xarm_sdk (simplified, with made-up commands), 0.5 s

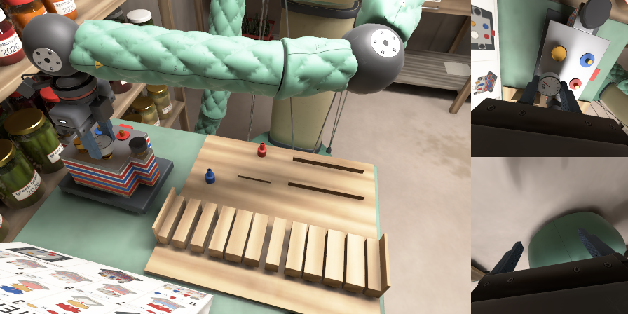R 267 -297 198, -36 34 -87, -87 -46 18, 110. L 811 -252 1001, 0 0 -100, -99 -12 0, 40. Base. Camera 1115 158 1441, -62 -25 -74, -37 93 -1
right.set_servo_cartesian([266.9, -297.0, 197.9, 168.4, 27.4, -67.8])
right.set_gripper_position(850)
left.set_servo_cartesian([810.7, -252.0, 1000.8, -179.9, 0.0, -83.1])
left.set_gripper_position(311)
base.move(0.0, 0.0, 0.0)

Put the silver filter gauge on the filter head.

right.set_servo_cartesian([266.9, -296.9, 198.0, 168.4, 27.4, -67.8])
left.set_servo_cartesian([811.1, -252.2, 998.1, -180.0, 0.0, -130.6])
left.set_gripper_position(265)
